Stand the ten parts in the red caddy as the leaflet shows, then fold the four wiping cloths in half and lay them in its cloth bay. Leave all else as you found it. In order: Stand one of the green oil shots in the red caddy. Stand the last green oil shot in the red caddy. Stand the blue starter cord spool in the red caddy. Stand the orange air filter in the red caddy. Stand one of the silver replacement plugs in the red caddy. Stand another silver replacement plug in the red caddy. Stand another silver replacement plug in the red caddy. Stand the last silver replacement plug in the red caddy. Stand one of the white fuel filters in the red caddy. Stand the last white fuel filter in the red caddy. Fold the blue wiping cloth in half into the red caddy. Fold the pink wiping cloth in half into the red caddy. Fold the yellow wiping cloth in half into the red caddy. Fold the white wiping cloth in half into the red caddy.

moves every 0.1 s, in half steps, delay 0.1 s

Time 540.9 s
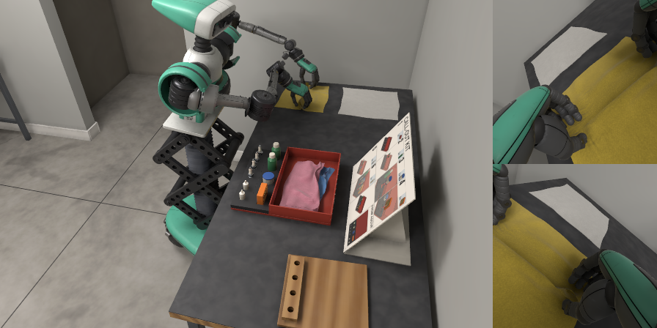C539 R555739658510599507598491484021t515528625i521564625m504564625r487563622l472565609e506691575 L570739703502599489413508548020t515471624i521437625m504435625r487439622l472437609e472668746

R508504499t500504499i500499500m500499500r500497500l500497500 Lt500496500i500503500m500504500r500502500l500502500
R508502499t501512497i500495499m500497499r500497500l500497500 L504502498t500498501i500503501m500504501
R508502499500500497500t502521494i500491497m500495498 L506502499498500499500t500497500i500504500m500504500r500503500l500502500
R508502499t502522493i500490497m500494498l500497500 L506504499t500495500i500503500m500504500r500502500
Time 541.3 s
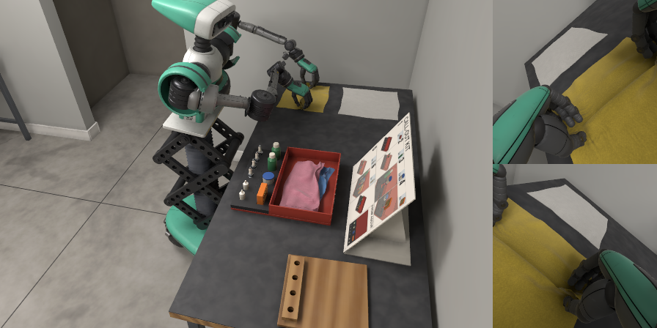C539 R556740658511599507598490483007t516538622i521559624m504561624r487559622l472561609e506691576 L570739702503599488413508548014t515469625i521441626m504440626r487441622l472439609e473668746

R506502499500500497500t501514495i500492498r500498500 L504504498t500492498i500503499m500502499r500505500l500505500
R506502499l500498500 L505504496500500497500t499498499i500501500m500501500r500501500l500502500
R507502500t501510496i499492497m500496499r500498500l500498500 L507502497t500494499i500501500m500501500r500504500l500505500
R508504499498500499500t501511496r500497500l500498500 Lt500490497i500504499m500502499r500503500
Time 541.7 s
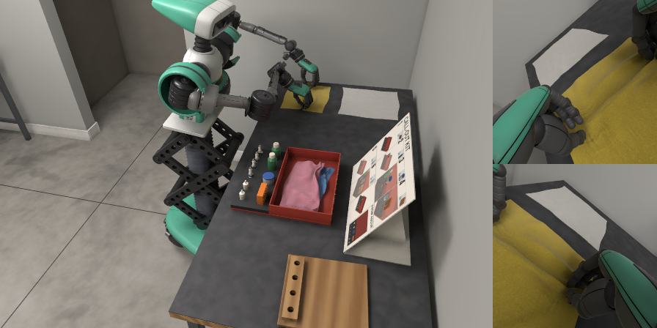C539 R558740658512599507598489483001t516542621i521557624m504559624r487557622l472558609e506691576 L571739702504599488413509548008t516466624i521444625m504443625r487445622l472444609e473668746

Rm500495499l500498500 L504502498498500499500t499496500i500503500m500503500r500504500l500504500
R503502500t501512495i500492497 Lt499497500i500504500m500504500r500506500l501505500
Ri500491497 Lr500506500l501505500
Rm501495498l500499500 Lt500497500i500504500m500504500l500504500
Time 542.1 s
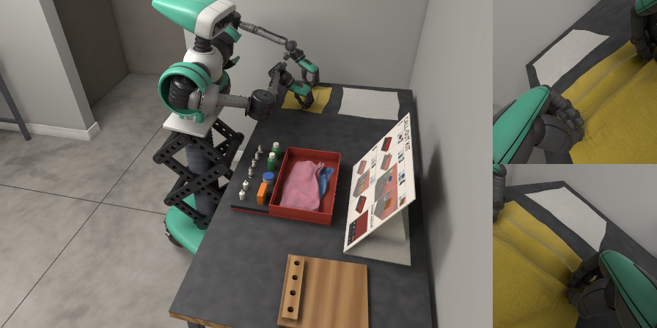C539 R558740658513599506598488483001t516542621i521557624m504558625r487555622l472557609e506691576 L571740702504599487413510548000t515461624i521448625m504446625r487451622l472449609e474669746

Lt500497500i500504500m500505500
Rr500499500 Lt500496500i500504499m500505500l500501500
Rt501513495m500495498 Lt500495500i500505499m500506500
Lt500494500
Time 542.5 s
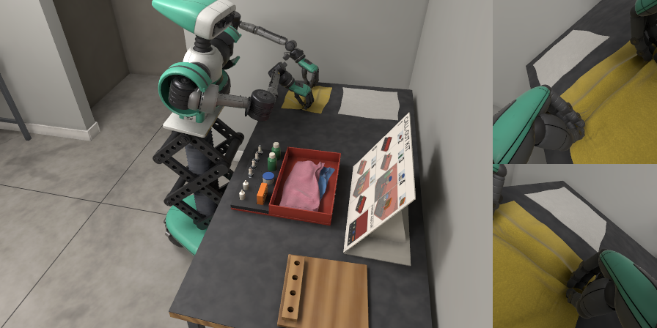C539 R558740658513599506598488483000t516542621i521557624m504558625r487554622l472556609e506691576 L572739702505599487413510548000t515461625i522450625m503449626r487453622l472451609e474669746

Ri500490497 Lt500493499m501502499
Rm500494498l501499500 Lt500492499i499502500m501503499
Lt500488496i499506498m501506498
Rr500499500 Lt500486494i498508497m500506497
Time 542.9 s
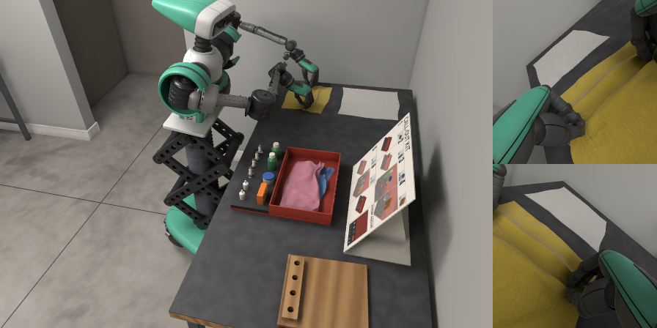C539 R558740658513599506598488483000t517542622i522557625m504558625r487554622l473555609e506691576 L572739702505599487413510548000t516459626i522449626m504450627r487453622l472451609e473669746

R500502500500500500500t501514495i499490496l500499500 Lt500492496i499504499m500502498r500497500l499497500
L499504502502500501500t500497498i499501499m500498499r500496500l500496500
Rr500499499 Lt501506500i500493500m500490500r500492500l500491500
Rt501514494i499489496m501493497r500498499 L499502502500500503500t501502500i500497500m500495500r500496500l500496500
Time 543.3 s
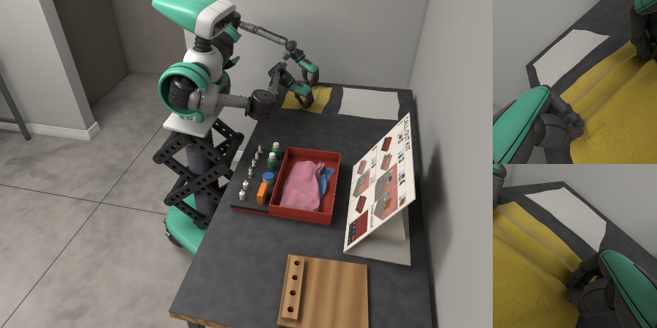C539 R558740658513599506598488483000t517543622i522557625m504558625r487553622l473554609e506691576 L571740702504599488413510548000t515458624i521448626m504449625r487449622l472446609e474668746

Lt500508500i500493499m500491500r500492500l500494500
Lt500505500i500498499m500498500r500497500l500497500
L498500499502500501500t500512500i500493499m500493500r500492500l500493500
Lt500509501i500497500m500497500r500497500l500496500
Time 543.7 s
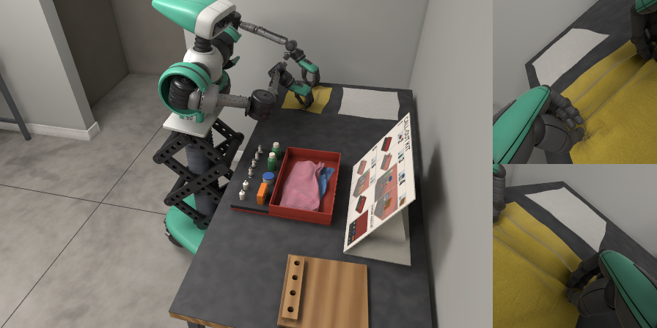C539 R558740658513599506598488483000t517542622i522557625m504558625r487552621l473554609e506691576 L571740702503599488413508548006t515463624i521443625m504442625r487442622l472440609e474668746

L500500500502502501500t500514500i500492500m500492500r500492500l500492500
Lt500510501i500496501m500496501r500496500l500496500
Rl500499500 L499500502500500503500t500515500i500492500m500492500r500491500l500491500
Lt500510500i500496500m500496500r500496500l500496500
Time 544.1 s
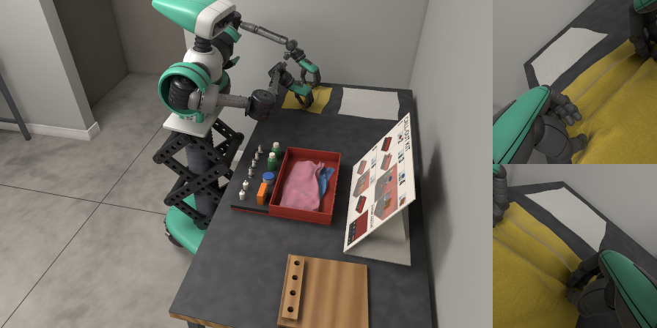C539 R558740658513599506598488483000t517542622i522557625m504558625r487552621l473554609e506691576 L571740702502599489413507549025t515475624i521435625m504435626r487435622l472433609e474668746

Lt500514500i500492500m500492500r500492500l500492500
Lt500514500i500491500m500491500r500492500l500492500
Li500493500m500493500
hold
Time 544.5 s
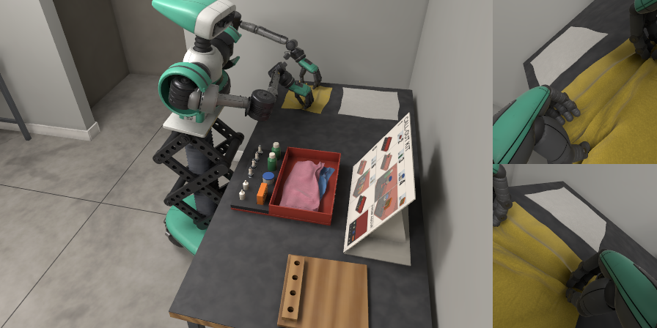C539 R558740658513599506598488483000t517542622i522557625m504558625r487552621l472553609e506691576 L571740702501599489413507549047t515488624i521425625m504425625r487425622l472423609e474668746

Lt500504500
Lt500502500
Lt500500501
Lt500499501
Lt500497501i500501500m500501500r500501500l500501500
L500502500502500501500t500494500
L500504500502500504500i500503500m500503500r500503500l500503500
Lt499494500
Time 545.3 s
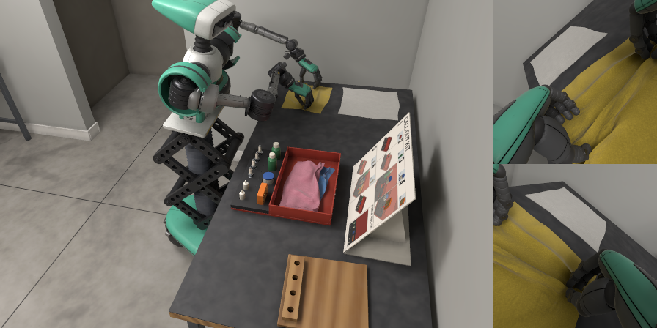C539 R558740658513599506598488483000t517542622i522557625m504558625r487552621l472553609e506691576 L570739702500599490413505549046t515486624i521425625m504425625r487425622l472423609e475668746

R501504498 Lt500494500i500504500m500504500r500504500l500504500
L500502500
Lt500494500i500503500m500503500r500503500l500503500
Lt500494500
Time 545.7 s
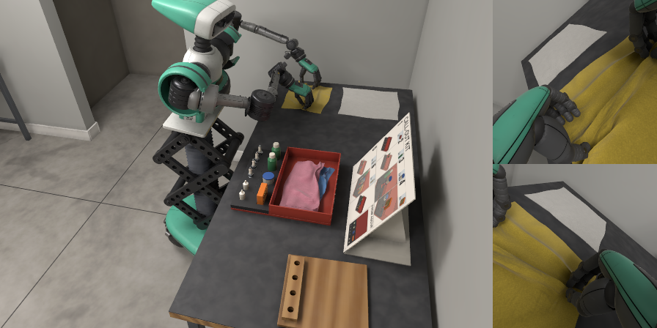C539 R558740658513599506598488483000t517542622i522557625m504558625r487552621l472553609e506691576 L570740702499600490413504549040t515484625i521430625m504429625r487429622l472427609e475668746

L502502501500500497500t500494500i500503500m500503500r500503500l500503500
Lt500493500
L500504500498500496500t500497499i500499500m500501500r500504500l500504500
L500504500t500488498i500504499m500503499r500506500l500506500
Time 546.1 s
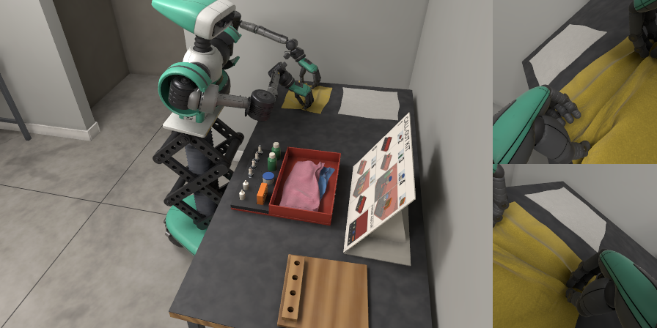C539 R558740658513599506598488483000t517542622i522557625m504558625r487552621l472553609e506691576 L570739703500600490413505548036t516483625i521432625m504432625r487432622l472430609e474668746

L500502500t500497499i500502500m500503500r500503500l501503500
L500502500497500498500t500494500i500501500m500501500r500503500l501503500
Lt500489498i500504499m500502499r500502500l500502500
L500502500500500497500t500495500i500502500m500501500r500499500l500499500
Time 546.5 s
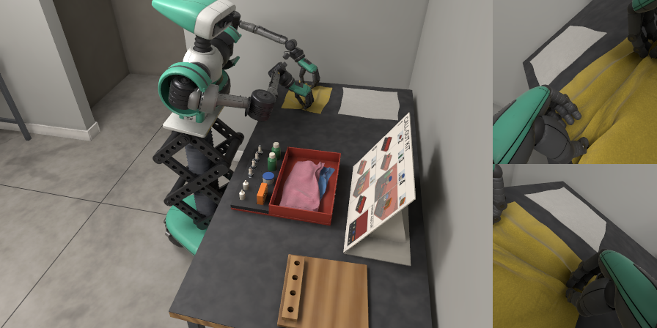C539 R558740658513599506598488483000t517542622i522557625m504558625r487552621l472553609e506691576 L570740703501599489413507548029t515478624i521434625m504434625r487436622l473434609e473668746

Lt500495500
L502500501t500501501i500498501m500499501r500499500l500499500
Lt500492498i500503499m500502499r500504500l500504500
Lt501489498i500505499m500503499
